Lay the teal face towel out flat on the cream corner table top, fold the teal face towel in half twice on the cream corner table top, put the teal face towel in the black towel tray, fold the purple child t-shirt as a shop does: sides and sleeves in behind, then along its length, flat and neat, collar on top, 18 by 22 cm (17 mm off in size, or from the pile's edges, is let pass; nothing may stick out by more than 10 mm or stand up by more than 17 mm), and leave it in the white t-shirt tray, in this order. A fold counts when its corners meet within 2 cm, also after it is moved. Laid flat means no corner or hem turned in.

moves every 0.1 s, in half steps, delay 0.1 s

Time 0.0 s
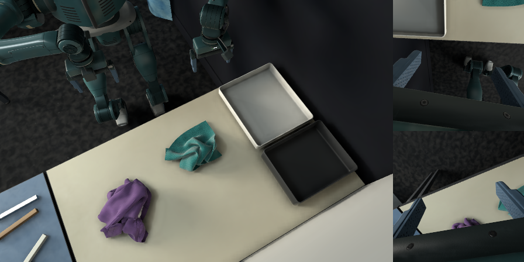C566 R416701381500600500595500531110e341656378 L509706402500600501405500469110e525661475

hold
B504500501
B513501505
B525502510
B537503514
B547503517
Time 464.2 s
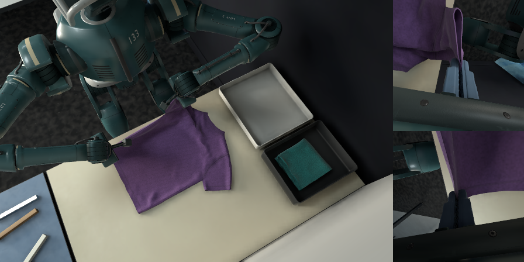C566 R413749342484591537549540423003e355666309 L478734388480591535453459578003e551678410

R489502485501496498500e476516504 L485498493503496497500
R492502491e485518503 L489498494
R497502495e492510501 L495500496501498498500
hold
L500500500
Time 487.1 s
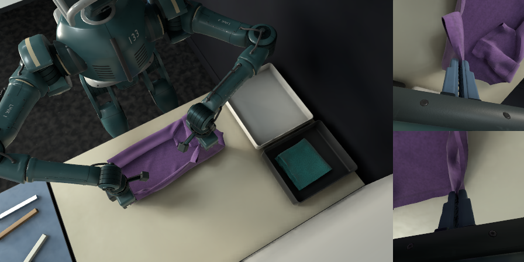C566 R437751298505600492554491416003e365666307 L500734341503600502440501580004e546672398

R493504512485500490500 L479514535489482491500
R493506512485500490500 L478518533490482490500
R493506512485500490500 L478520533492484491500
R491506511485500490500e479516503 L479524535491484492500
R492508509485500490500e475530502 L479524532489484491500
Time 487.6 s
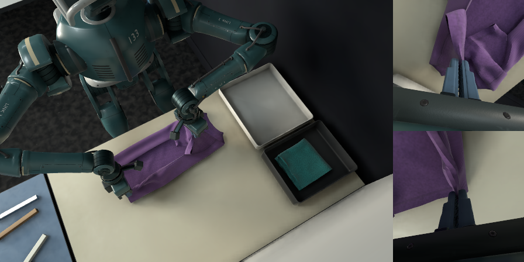C566 R435752301513597479553475419003e360665308 L495737350512599494429513570004e546673400

R492508509483500489500 L481526529491484492500
R495508509485500490500 L483528527491486492500
R495510509485500490500 L483532527491486492500
R494510508486500491500 L484534526492486494500
R495510506486500491500 L485536524492488494500e486520476
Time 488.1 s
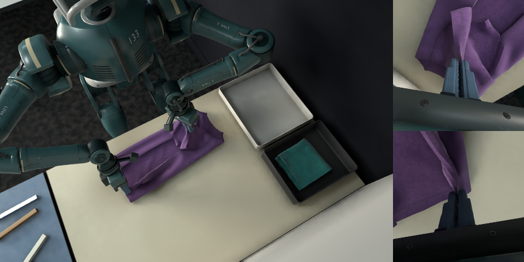C566 R433755304523590463549457424003e355672309 L489745359522597486421526556003e544677396

R498508506486500491500e496510499 L488536521492490494500e484518476
R498508506489500494500e497518500 L490530515495492496500
R499506504494500495500e494514501 L494522511497494497500
R500502500497500497500e497506500 L498512506
L499504502
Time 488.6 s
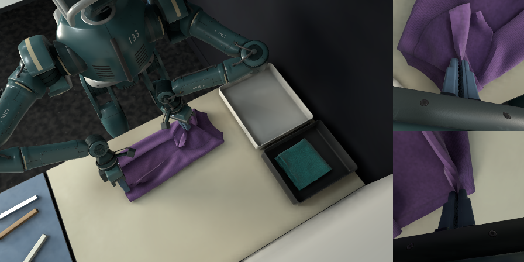C566 R432757306529584454545446429003e353676309 L486754364528594483418533547003e541682391

hold
hold
hold
R497500503 L499500502
R495500506e492514504 L499500502500500497500
R492502509e486520504 L497500503
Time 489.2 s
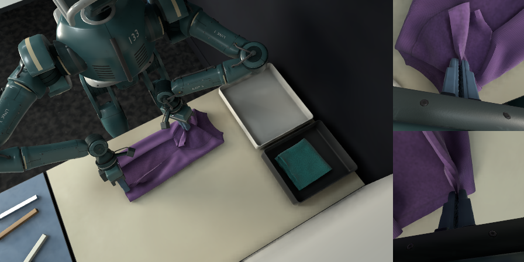C566 R432757306529584454546446429003e353676309 L485754364528594483418533547003e541682390

R493502512e489516504 L498500506500500497500
R491500514 L496502507500500497500
R491500514 L498502506500500497500
R494500511 L497500503
R496500507 L497500503498500499500
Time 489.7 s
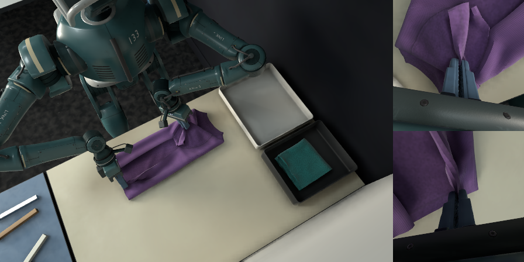C566 R430757309529584454546446430003e350680310 L485755365531594482419535547003e539683389

R497500503
hold
hold
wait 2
R500500500498500499517 L500500500500500500517
hold
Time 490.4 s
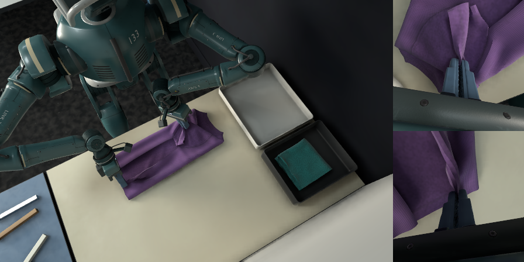C566 R429757310529584454546446430003e350680310 L484755366531593482419536547003e539683388

hold
hold
hold
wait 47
R496490507506500505500 L496490502503500505500
R494480513515502510500 L492480506507498511500
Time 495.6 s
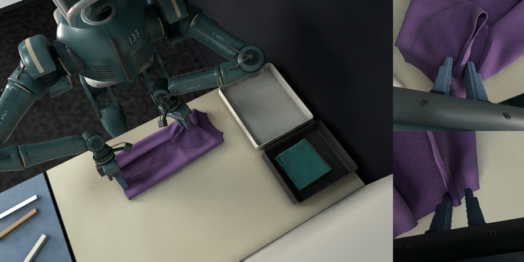C566 R429757310529584453545445430020e350680310 L484755366531593482419536547020e539683388

R491470521521502512500 L488468511510494516500
R487466525527502514500 L486462514511490522500
R491468529527502514500 L492466516512484523500
R500474531524502512500 L500474518511478522500
R509480530520502511500 L506480518509474518500
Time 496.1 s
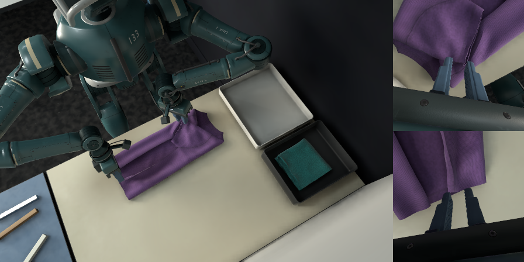C566 R427750315519593469549463421020e349672311 L482747368518598491412521544020e544680395

R513482529517502511497e536476491 L510482519509472515497
R517486530515502510497 L514486517507472514497
R520488529514502509500 L516488518505470512500
R523490532511502509500 L516490518507468511500
R523492532509502508497 L517492517508470506497
